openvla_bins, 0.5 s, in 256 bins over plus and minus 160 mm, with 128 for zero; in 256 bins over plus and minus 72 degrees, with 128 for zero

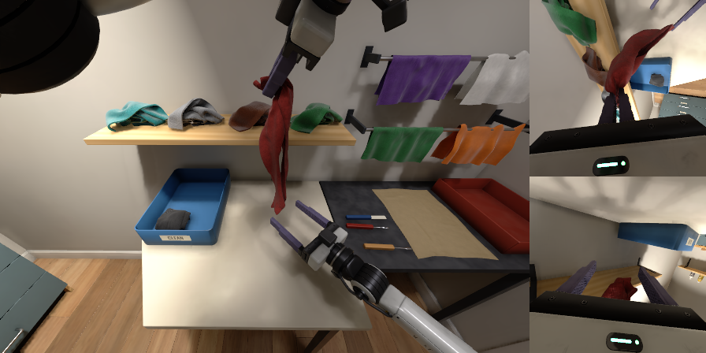R 71 115 555, -63 -47 61, -77 40 -49, 100. L 12 -184 365, -37 24 90, -19 93 -32, 6. Base. Head 0 38. Camera 575, 0 -79 -61

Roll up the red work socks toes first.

121 128 128 128 128 128 199 128 129 129 128 128 128 9 128 128 128 128 128
